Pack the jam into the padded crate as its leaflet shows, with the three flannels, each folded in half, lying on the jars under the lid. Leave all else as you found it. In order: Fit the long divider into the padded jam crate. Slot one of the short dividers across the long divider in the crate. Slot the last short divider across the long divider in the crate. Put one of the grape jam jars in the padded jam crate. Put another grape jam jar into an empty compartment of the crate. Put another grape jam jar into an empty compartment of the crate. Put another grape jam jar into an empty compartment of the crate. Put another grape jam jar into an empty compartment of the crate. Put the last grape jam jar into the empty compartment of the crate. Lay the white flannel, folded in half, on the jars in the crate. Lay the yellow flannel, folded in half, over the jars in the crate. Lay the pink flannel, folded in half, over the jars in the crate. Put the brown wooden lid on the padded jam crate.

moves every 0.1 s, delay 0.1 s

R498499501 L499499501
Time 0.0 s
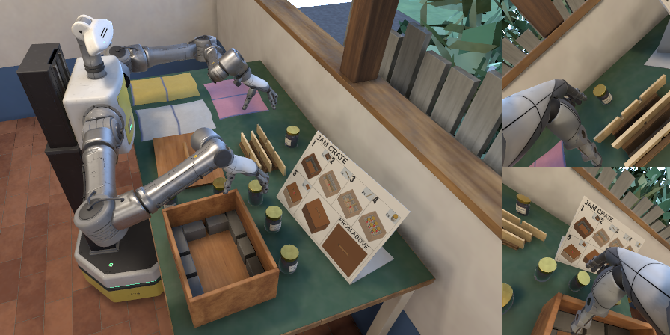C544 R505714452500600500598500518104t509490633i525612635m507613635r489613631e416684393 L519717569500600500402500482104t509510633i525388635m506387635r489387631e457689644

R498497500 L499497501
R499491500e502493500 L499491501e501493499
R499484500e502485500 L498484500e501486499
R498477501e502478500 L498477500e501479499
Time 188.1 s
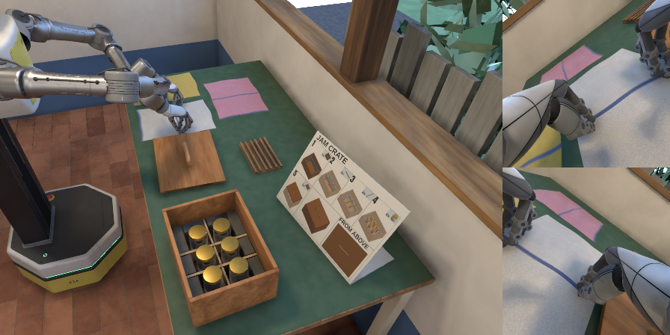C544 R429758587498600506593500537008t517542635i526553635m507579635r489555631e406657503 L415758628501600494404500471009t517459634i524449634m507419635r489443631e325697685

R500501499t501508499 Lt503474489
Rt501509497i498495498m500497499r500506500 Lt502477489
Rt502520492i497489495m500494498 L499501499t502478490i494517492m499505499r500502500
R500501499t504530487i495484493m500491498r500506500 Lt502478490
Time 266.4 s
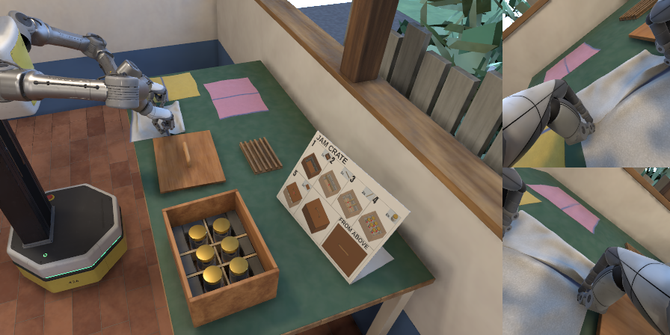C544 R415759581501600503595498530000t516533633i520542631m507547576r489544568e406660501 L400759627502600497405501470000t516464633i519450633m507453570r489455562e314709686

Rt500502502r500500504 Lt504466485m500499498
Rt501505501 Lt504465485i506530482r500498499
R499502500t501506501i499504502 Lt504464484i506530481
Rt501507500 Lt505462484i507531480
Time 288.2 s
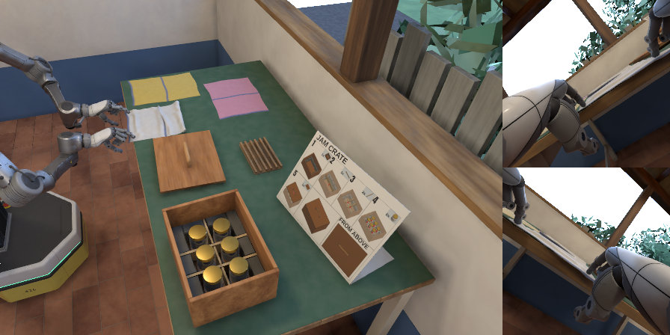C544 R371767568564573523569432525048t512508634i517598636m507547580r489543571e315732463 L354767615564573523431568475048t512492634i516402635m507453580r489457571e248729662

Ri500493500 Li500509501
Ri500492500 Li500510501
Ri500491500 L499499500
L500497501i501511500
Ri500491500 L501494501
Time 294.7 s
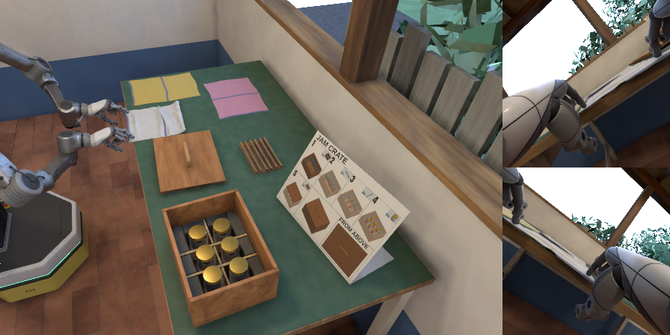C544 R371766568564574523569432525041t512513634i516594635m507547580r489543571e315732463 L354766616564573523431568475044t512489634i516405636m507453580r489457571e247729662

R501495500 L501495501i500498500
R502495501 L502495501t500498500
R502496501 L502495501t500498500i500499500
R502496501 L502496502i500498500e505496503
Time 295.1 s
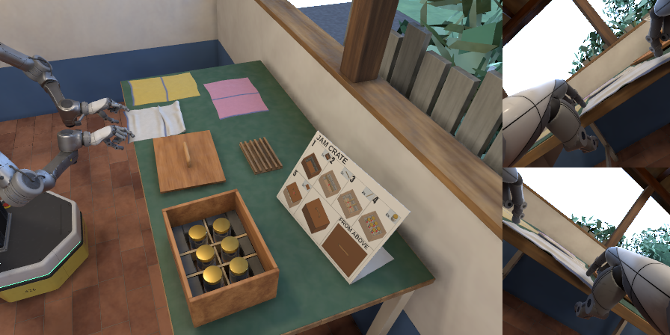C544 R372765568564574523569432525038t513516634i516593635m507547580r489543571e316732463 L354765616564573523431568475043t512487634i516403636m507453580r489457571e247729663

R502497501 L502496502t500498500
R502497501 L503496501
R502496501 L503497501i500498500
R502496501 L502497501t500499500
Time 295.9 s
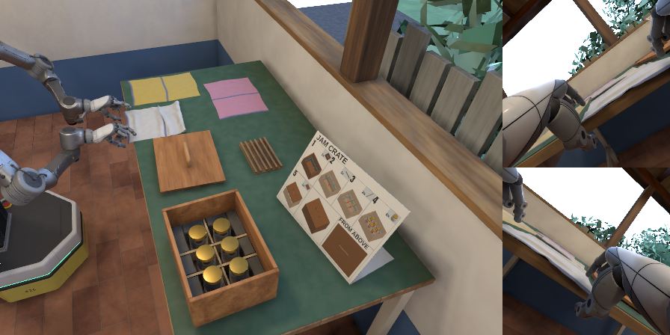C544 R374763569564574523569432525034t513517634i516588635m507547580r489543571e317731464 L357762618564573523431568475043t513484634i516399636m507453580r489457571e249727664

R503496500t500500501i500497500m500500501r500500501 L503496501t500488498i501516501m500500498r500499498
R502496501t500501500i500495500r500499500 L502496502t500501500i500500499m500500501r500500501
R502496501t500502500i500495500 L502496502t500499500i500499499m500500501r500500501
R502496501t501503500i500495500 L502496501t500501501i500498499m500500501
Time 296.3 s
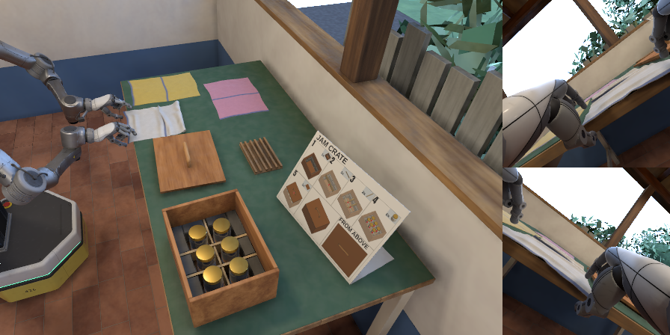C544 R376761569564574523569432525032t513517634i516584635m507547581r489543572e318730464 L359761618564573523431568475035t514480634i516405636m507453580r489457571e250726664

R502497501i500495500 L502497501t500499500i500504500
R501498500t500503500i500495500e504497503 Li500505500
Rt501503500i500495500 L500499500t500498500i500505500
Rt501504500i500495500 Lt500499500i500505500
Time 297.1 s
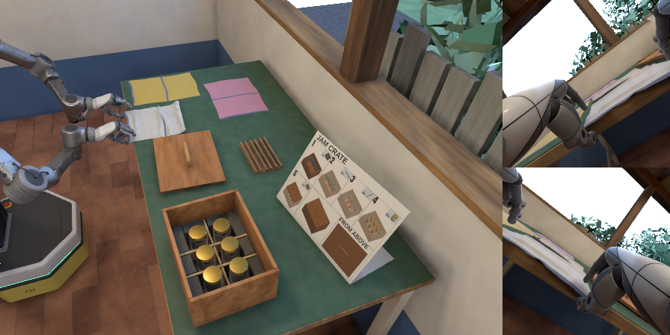C544 R377760570564574523569432525019t514525634i517573636m507547581r489543571e319729465 L360760619564573523431568475030t514479634i516414635m507453580r489457571e251726664

Rt501504500i500495500 Li500505500
Rt501504500i500495500 Lt501497500i500505500
Rt500504500i500495500 Lt501497500i500505500
Rt501504500i501494500 Lt501496500i500505500
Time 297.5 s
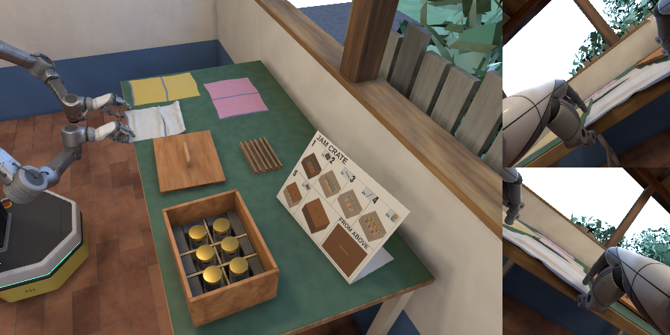C544 R377760570564574523569432525011t515530634i517567636m507547581r489543571e319729465 L360760619564573523431568475024t514477634i516420635m507453580r489457571e251726664

Rt501504500i501494500 Lt501496500i500505500
Rt501504500i501494500 Lt501496500i500505500
Rt501504500i501494500 Lt501496500i500505500
Rt501504500i501494499 Lt501496500i500505500
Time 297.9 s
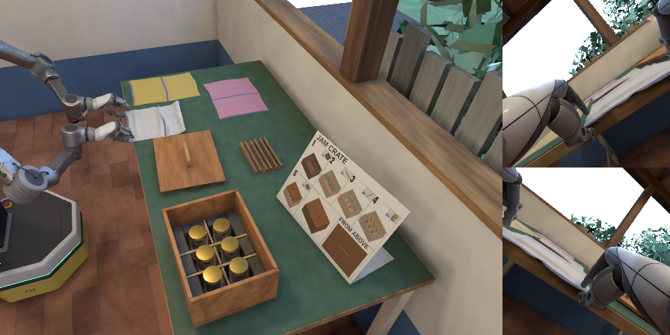C544 R377760570564574523569432525003t516534634i518560636m507547581r489543571e319729465 L360760619564573523431568475017t515472634i517425636m507453580r489457571e251726664

Rt501504500i501493499 Lt501496500i500505500
Rt501504500i501493498 Lt501496500i500505500
Rt501504500 Lt501496500i500506500
R499500500t501504500i500498499 Lt501496500i500506500
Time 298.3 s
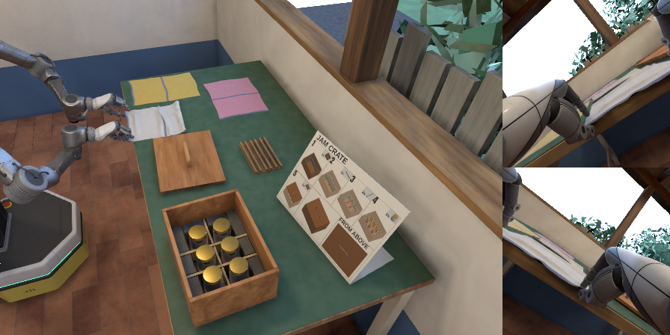C544 R377760570564574523569432525000t517539634i518557636m507547581r489543571e319729465 L360760619564573523431568475009t516467634i517431636m507453580r489457571e251726664

Rt501504500 Lt500496500i500506500
Rt501505500 Lt501496500i501506500
Rt501505500i500498500 Lt501496500i501506500
Rt501505500 Lt501496500i501506500
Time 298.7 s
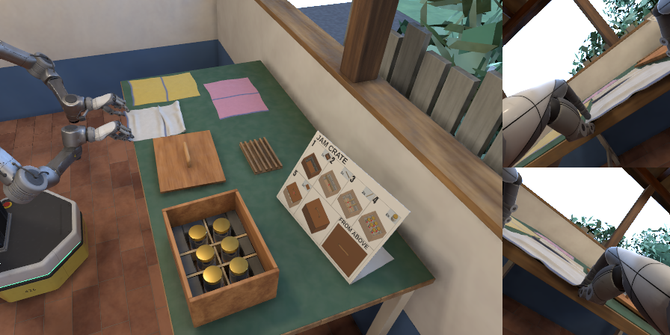C544 R377760570564574523569432525000t517542635i518559636m507547581r489543571e319729465 L360760619564573523431568475001t516463634i517439636m507453580r489457571e251726664

Rt501506499 Lt501496500i501506499
Rt501508499i500495499 Lt501496500i501507498
Rt502518493i503480493m500500498r500501498 Lt501496500
Rt504531486i506467485m500500496r500500497 Lt501495500
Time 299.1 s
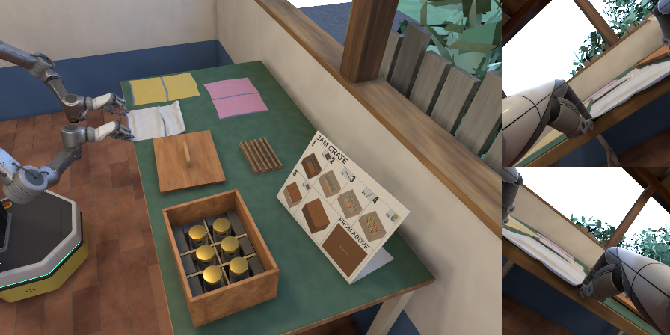C544 R376760570564574523569432525000t517543636i517559637m507547581r489543571e319729465 L360760619564573523431568475000t517459635i518443636m507453580r489457571e251726664

Rt505540479i508460478r500500497 Li500501500
Rt505540479m500500497r500500497 Lt501494500
Rt505540479m500500497r500500497 Lt501490497i501509497m500500499r500500499
Rt505540479m500500497r500500497 Lt501489496i501511496m500500498r500500498
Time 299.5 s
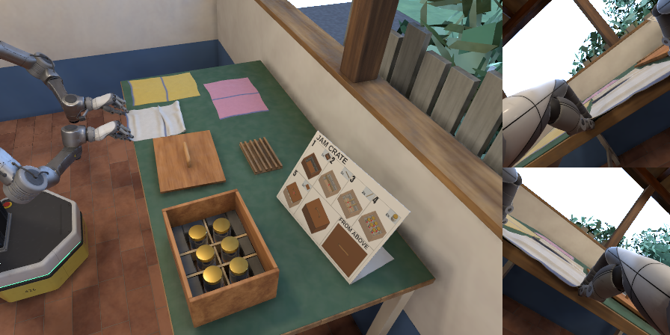C544 R376760570564573523569432525000t517544635i518557636m507547576r489544567e319729465 L359760619564573523431568475000t517457636i518442636m507453580r489457571e251726664

Rt505540479m500500497r500501497 Lt501490496m500500497r500499497
Rt505539479m500500497r500501497 Lt501490497
Rt505539479m500500497r500501497 Lt501489497
Rt505539479m500500497r500501497 Lt501489497m500500499
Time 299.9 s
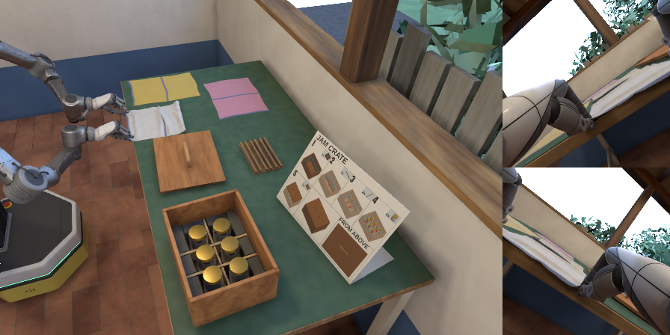C544 R376760570564574523569432525000t517544635i518557636m507547572r489544563e319729465 L359760619564573523431568475000t517457635i518443636m507453577r489456568e251726664

Rt505539480m500500497 Lt501489497
Rt505539480m500501497r500501498 Lt501490497
Rt505540480r500501499 Lt501490497r500500499
Rt505539480m500501499 Lt501490497
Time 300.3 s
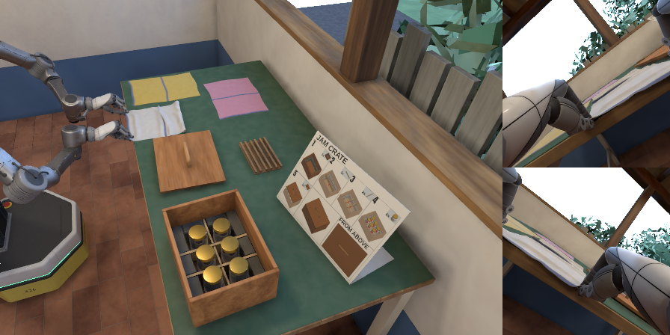C544 R377760570564573523569432525000t517544635i518557636m507548568r489546560e319729465 L359760619564573523431568475000t517457635i518443636m507453577r489456568e251726664

Rt505539480r500501500 Lt501490497
Rt505539480 Lt501490497
Rt505539480 Lt501490497
Rt505539480 Lt501490497
Rt505539480 Lt501490497
Rt505539480 Lt501490497
Rt505539480 Lt501490497
Rt505539480 Lt501490497
R500496500t505539480 L500495500t501490497
R500491500t505539480 L499490499t501490497
R501487501500501501500t505540480 L500486499500500501500t501490497
R503485502500501502500t505540480 L502486500499500502500t501489496i502512496e507492505
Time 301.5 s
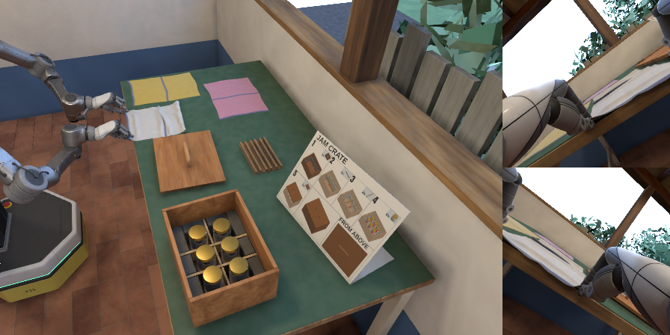C544 R377759570564574523569432525000t517544635i518557636m507548568r489547560e320729465 L360758619564573523431568475000t517457635i518443636m507453577r489456567e251726665

R504485503499500503500t505539479 L504486502499500503500t501488496i502513496m500500499
R505486502498500503500t505539479i508461478 L505486502499500503500t501487495i502514495r500500499
R505486502499500503500t505539479 L505486502499500503500t502485495i503514495m500500499
R505486502499500503500t505539480e510491503 L506486502499500503500t502482494i503515494m500500499
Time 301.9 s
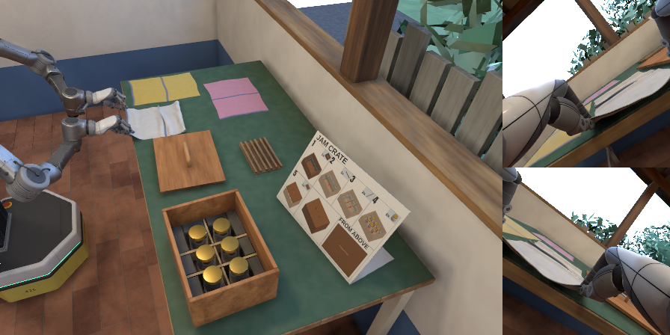C544 R378753571561577521572436526000t517544635i518557636m507548568r489547560e322727465 L361753619561576522428565474000t517458635i518445635m507453576r489456567e253722667

R505485502499500503500t505540480 L506486502499500503500t503480494i503516494r500500499
R506486502499500503500t505540480 L505486501498500504500t502479493i501516493m500500499
R506486501499500503500t505540480 L505486502498500504500t503478492i501517492m500500499
R505486502498500503500t505539479 L505485502499500503500t502478492i499519492m500500498r500500499
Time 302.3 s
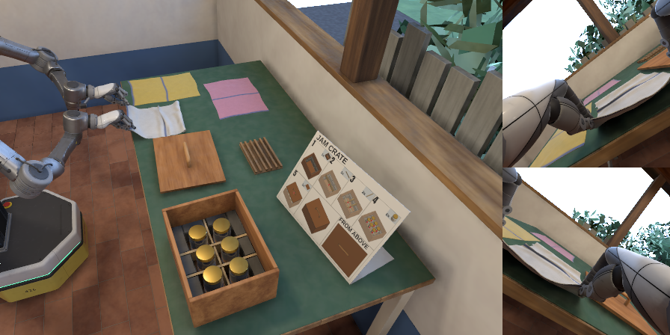C544 R381748572557580521575439526000t517544635i518557636m507548568r489547560e326724466 L364748620557579520425561473000t517457635i523446635m507453575r489456566e256719668

R505486502498500503500t505539479 L505486502499500503500t503477492i498520491
R505486502499500503500t505539479 L505487502499500503500t503476491i502522490e510489504
R505486502499500503500t505539480 L505486502499500503500t503474490i503522490m500500499r500499499
R505487502499500503500t505539480 L505486502499500503500t504472489i505523489
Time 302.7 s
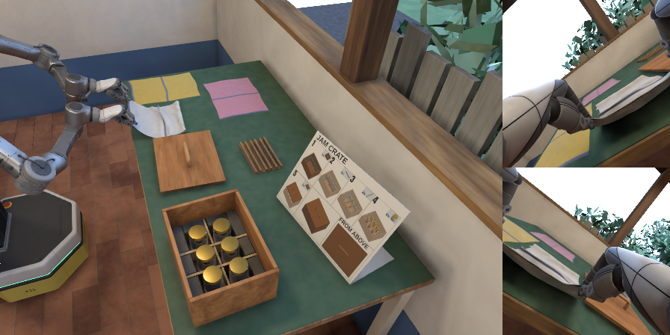C544 R383742572553582519578443528000t517544635i518557636m507548568r489547560e329721468 L366742621554582519422557472000t517457636i518447635m507453573r489456565e259716669

R505487502499500503500t505539480e510489505 L505487501499500503500t504471488i505524488r500499499
R503489501499500503500t505539480 L503490501499500503500t504470487i505526487m500500499r500500499
R501493501t505539480 L501493500t504469487
R500496500t505539480 L500496500t504468486i506528485r500500499
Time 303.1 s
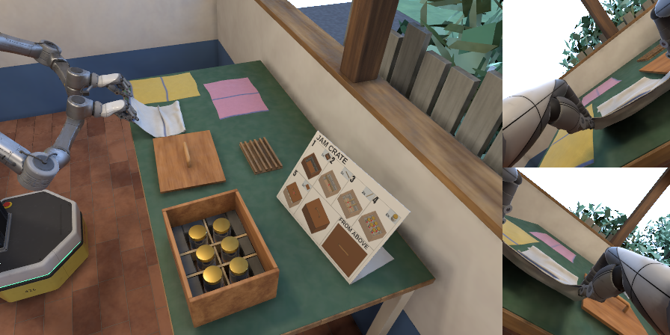C544 R386738573549585518580448529000t517544635i518557636m507548568r489547560e333717469 L368738622550585518420553472000t517457636i518446635m507453572r489455564e262712670

Rt505539480 Lt504467486i506529485m500499499
Rt505539480 Lt504466485i506530484
Rt505539480 Lt504465484i506531483m500500499r500500499
Rt505539480 Lt505464483i507532482m500500499
Rt505539480 Lt505463482i507533481r500499499
Rt505539480 Lt505462482i507534481m500500499r500499499
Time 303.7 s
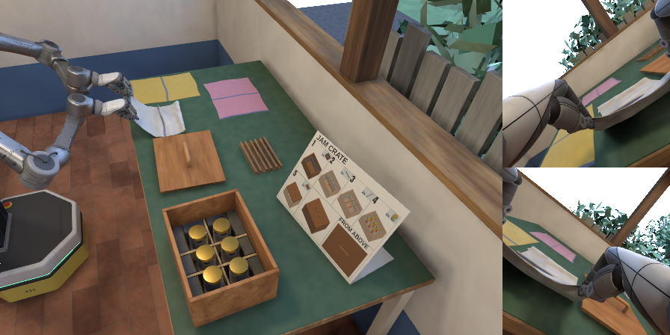C544 R386737573549585518580448529000t517544635i518557636m507548568r489547560e333717469 L368737622549585517420552471000t517456636i518446635m507452570r489454562e263712670

R500495500t505539480 L500495500t505461481i507535480m500500499
R501489500499500501500t505539480 L501489500500500501500t505460480i507536479r500500499
R502482500499500502500t505539480 L501482501499500502500t506459479i508537478m500499499
R502477501499500502500t505539480 L501477501499500503500t506459479e509486504
R502475501499500502500t505539480 L502475501499500503500t506459479m500500499e510484505
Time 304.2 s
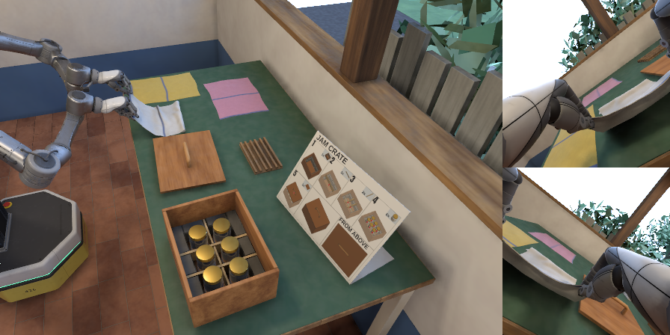C544 R386734573548586517581449529000t517544635i518557636m507548568r489547560e335715470 L369733622548586517419551471000t517456636i519446635m507452569r489454561e264710671

R502476501499500503500t505539480 L502475501t506459479r500499499e511484504
R502476500499500503500t505539480 L502476501499500502500t506459479m500500499
R502475500499500503500t505539480e511484505 L502476500499500503500t506459479
R502475501499500502500t505539480e511483506 L502475500499500503500t506459479
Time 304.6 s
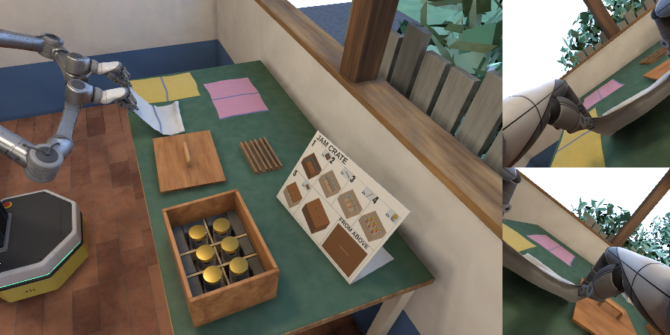C544 R388724574544588516583453530000t517544635i518557636m507548568r489547560e339710471 L370723623545588516417548470000t517456636i518446635m507452568r489453560e268703673

R502475501499501502500t505539480e510485507 L502475501500500503500t506459479
R502475501499501502500t505539480e509486507 L502475501499500503500t506459479
R502475501499500503500t505539480e509485506 L502475501t506459479
R502476501499500503500t505539480e509485506 L502476501499500502500t506459479
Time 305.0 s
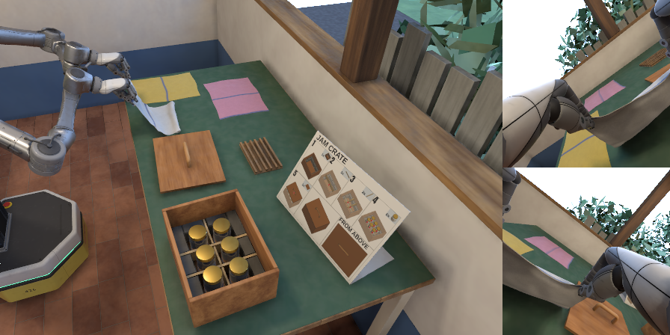C544 R389714574542590515585456530000t517544635i518557636m507548568r489547560e343703473 L371713623541590515415544470000t517456636i518446635m507451568r489453560e272697674

R502475500499500502500t505539480e509485506 L502476501499500503500t506459479
R502475500499500502500t505539480e509484506 L502475501499500503500t506459479
R502475500499500503500t505539480 L501475500500500503500t506459479
R502475501499500503500t505539480 L501475500500500503500t506459479
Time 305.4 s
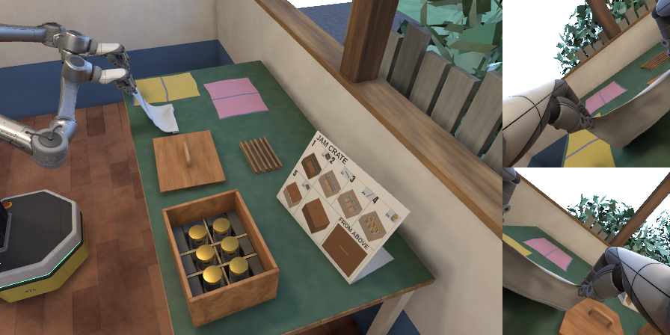C544 R390704574538592514586460531000t517544635i518557636m507548568r489547560e347697475 L372704623538591513414540469000t517456636i518446635m507451568r489453560e275690675

R502476501499500502500t505539480 L502475501499500502500t506459479
R502476501499500502500t505539480 L502475501499500502500t506459479
R502475501499500502500t505539480 L502476501499499503500t506459479
R502475501499500502500t505539480 L502475501499499503500t506459479
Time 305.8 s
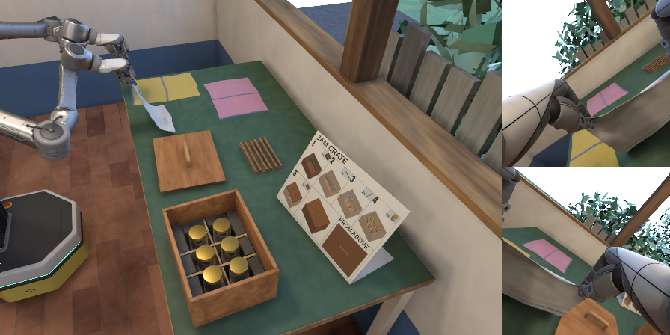C544 R391694575534593512588463531000t517544635i518557636m507548568r489547560e350690478 L373694624535593512412537469000t517456636i518446635m507451568r489453560e279684675

R502475500499500503500t505539480 L502475501499500502500t506459479e507482500
R502476500499500503500t505539480 L502475501499500502500t506459479e507480500
R502475500499500502500t505539480 L502476501499500502500t506459479
R502477500499500502500t505539480 L501478500499500503500t506459479
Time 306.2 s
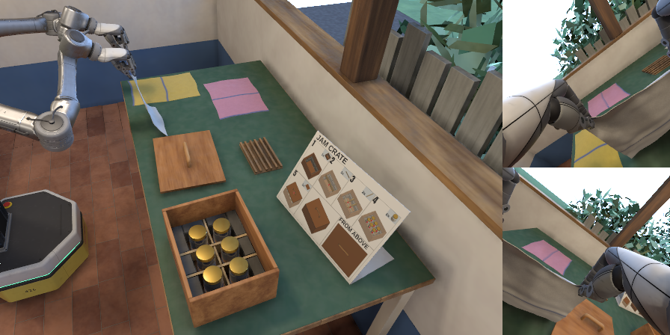C544 R392684575531595511589467532000t517544635i518557636m507548568r489547560e352684481 L375684624531594511411533468000t517456636i518446635m507451568r489453560e282676674

R501480501499500502500t505539480e504485506 L501480501t506459479
R501485501t505539480e503487505 L501484500500500501500t506459479
R500488500t505539480e502492503 L500489500500500501500t506459479
R500492499500500501500t505539480e502494502 L499493500t506459479
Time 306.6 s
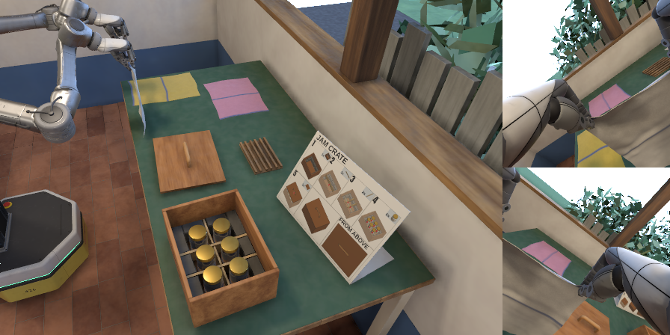C544 R393676576528595510590470532000t517544635i518557636m507548568r489547560e354677483 L375676625529595510410530468000t517456636i518446635m507451568r489453560e284670674

Rt505539480e501497502 L499496500t506459479
Rt505539480 Lt506459479
Rt505539480 Lt506459479
Rt505539480 Lt506459479
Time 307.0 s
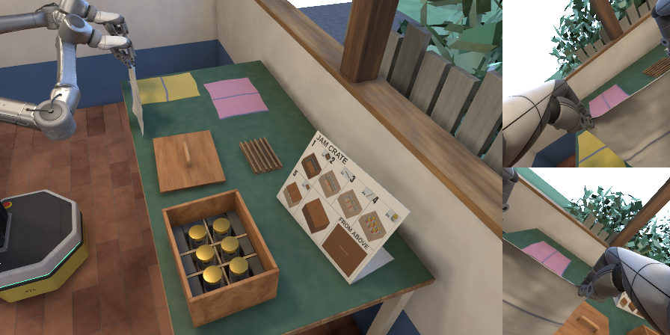C544 R394675576527596510590471532000t517544635i518557636m507548568r489547560e355676484 L376674625528595510410530468000t517456636i518446635m507451568r489453560e285669673

Rt505539480 Lt506459479
Rt505539480 Lt506459479
Rt505539480 Lt506459479
R499496500t505539480e500498501 L499495499t506459479e501497499
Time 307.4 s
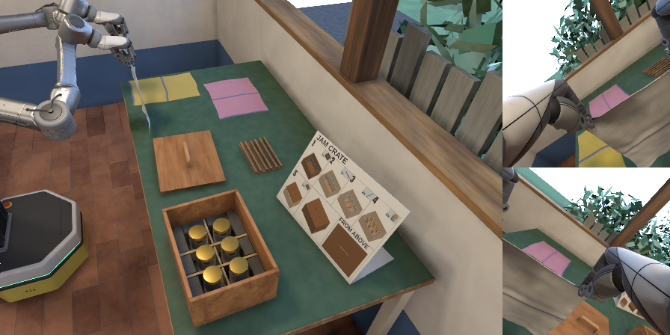C544 R393675576527596510590471532000t517544635i518557636m507548568r489547560e355676484 L376674625528595510410530468000t517456636i518446635m507451568r489453560e285669673

R499490500t505539480e500492501 L499489499t506459479e501491499
R498482499t505539480e500484501 L499483500t506459479e501485499
R498477499t505539480e500480502 L498477500t506459479e501481499
R498472499t505539480e501476503 L498472499t506459479e502477499
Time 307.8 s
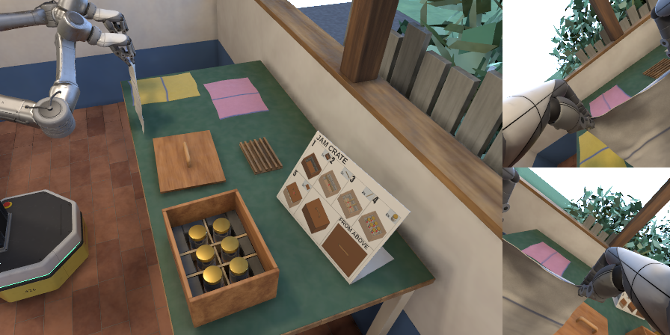C544 R393671576527596510590471532000t517544635i518557636m507548568r489547560e355672484 L376671625528595510410530468000t517456636i518446635m507451568r489453560e285665673

R499477500t505539480e500480502 L499477499t506459479e501480499
R499479500t505539480e500480501 L499479500t506459479e501481499
R499480500t505539480e500480501 L499479500t506459479e500480499
R499478499t505539480e500479501 L499478500t506459479e500479500
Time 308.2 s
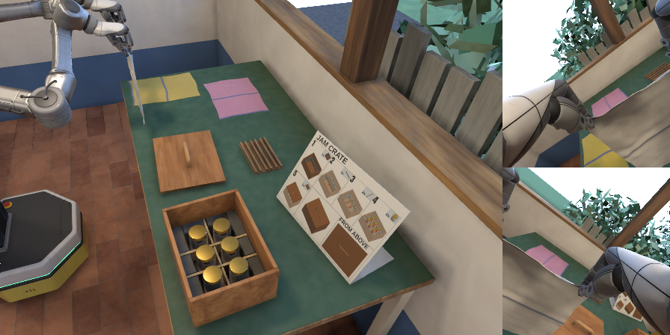C544 R393661576527596510590471532000t517544635i518557636m507548568r489547560e355663484 L376661625528595510410530468000t517456636i518446635m507451568r489453560e285656673

R498477499t505539480e500480501 L499478499t506459479e501480499
R498477499t505539480e500480501 L498478499t506459479e501480499
R499478500t505539480e500480501 L498478499t506459479e501480499
R499480500t505539480e500480501 L499479500t506459479e500481499
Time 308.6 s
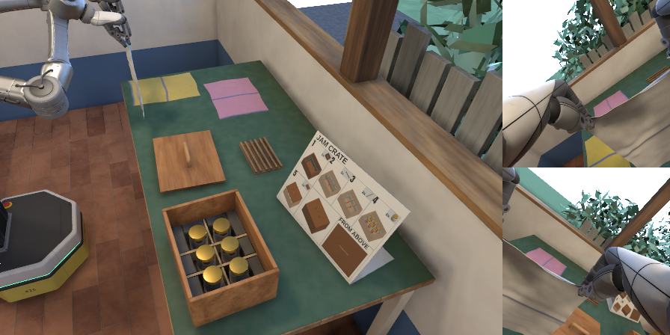C544 R393652576527596510590471532000t517544635i518557636m507548568r489547560e355654484 L376652625528595510410530468000t517456636i518446635m507451568r489453560e285647673

R499478499t505539480e500479501 L499478500t506459479e501479499
R499478499t505539480e500480501 L499478500t506459479e500480499
R499478499t505539480e500479501 L499478499t506459479e501480499
R498481500t505539480e500481501 L499480499t506459479e500481499
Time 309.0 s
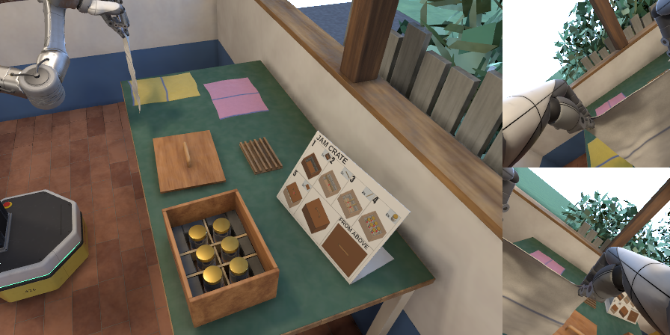C544 R393643576527596510590471532000t517544635i518557636m507548568r489547560e355645484 L376643625528595510410530468000t517456636i518446635m507451568r489453560e285638673

R499485499t505539480e499484500 L498485499t506459479e499484500
R499492499t505539480e499492500 L498492500t506459479
Rt505539480e500497501 Lt506459479
Rt505539480 Lt506459479
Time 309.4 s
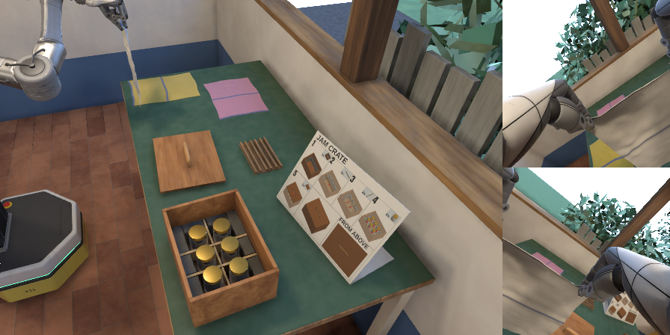C544 R393637576527596510590471532000t517544635i518557636m507548568r489547560e354638484 L375637625528595510410530468000t517456636i518446635m507451568r489453560e285632673

R499498500t505539480 Lt506459479
Rt505539480 Lt506459479
Rt505539480 Lt506459479
Rt505539480 Lt506459479
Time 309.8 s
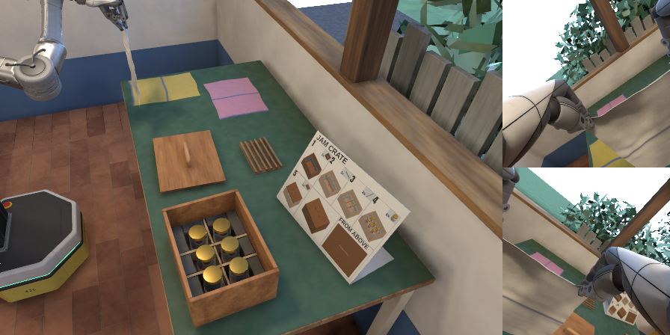C544 R393637576527596510590471532000t517544635i518557636m507548568r489547560e354638484 L376637625528595510410530468000t517456636i518446635m507451568r489453560e285632673

Rt505539480 Lt506459479
Rt505539480 Lt506459479
Rt505539480 Lt506459479
Rt505539480 Lt506459479
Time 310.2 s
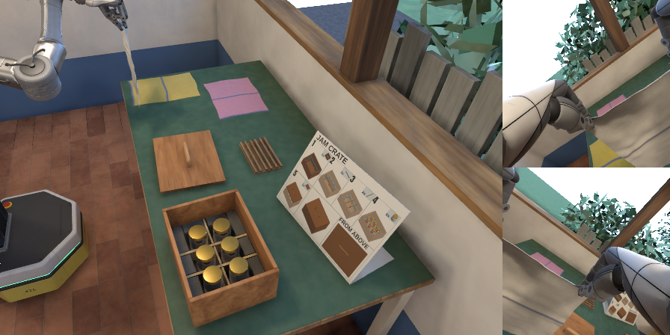C544 R393637576527596510590471532000t517544635i518557636m507548568r489547560e354638484 L376637625528595510410530468000t517456636i518446635m507451568r489453560e285632673

Rt505539480 Lt506459479
Rt505539480 Lt506459479
Rt505539480 Lt506459479
Rt505539480 Lt506459479 B500498500
Rt505539480 Lt506459479 B500494500
Rt505539480 Lt506459479 B501489500
